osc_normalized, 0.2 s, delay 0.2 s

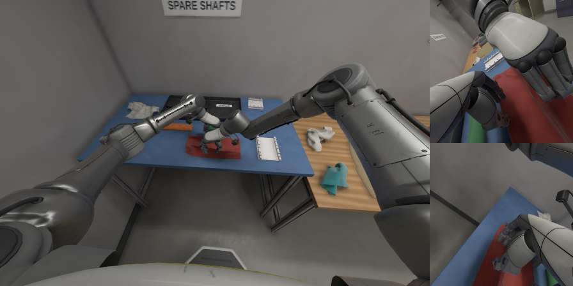R 601 68 38, 0 3 -100, 0 100 3, 36, tips 14 25 134, 25 77 135, 6 77 135, -11 78 132. L 715 66 39, 0 -4 -100, 0 100 -4, 35, tips 14 -25 134, 25 -76 135, 7 -77 135, -11 -77 131. Base. Head 5 48. Camera 136 8 630, 66 6 -75, 9 -100 0

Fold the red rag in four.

[-0.001, 0.000, -0.040, 0.000, 0.000, 0.000, 0.30, 0.000, 0.000, 0.000, 0.000, 0.000, 0.000, 0.000, 0.000, 0.000, 0.000, 0.000, 0.000, -0.003, -0.001, -0.036, 0.000, 0.000, 0.000, 0.31, 0.000, 0.000, 0.000, 0.000, 0.000, 0.000, 0.000, 0.000, 0.000, 0.000, 0.000, 0.000, 0.000, 0.000, 0.000, 0.000, 0.000]
